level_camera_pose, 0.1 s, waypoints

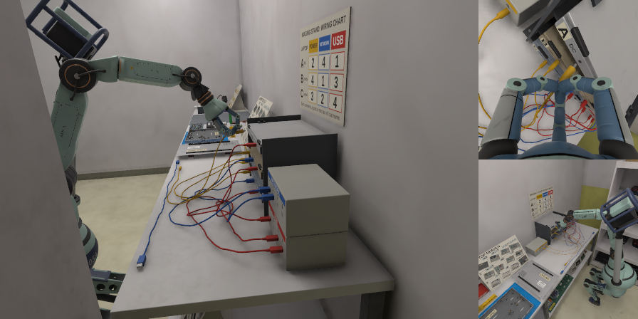R -34 236 1062, 58 82 1, 41 -28 -87, 1, tips 0 -8 133, 8 4 130, -5 7 134. Base. Camera 448, -2 31 95, 100 6 0
R492559516558582501541472413001t500500500i500500500m500500500 B500500500

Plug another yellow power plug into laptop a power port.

R492559516557582501541472413000t500504497i499500499m505493495
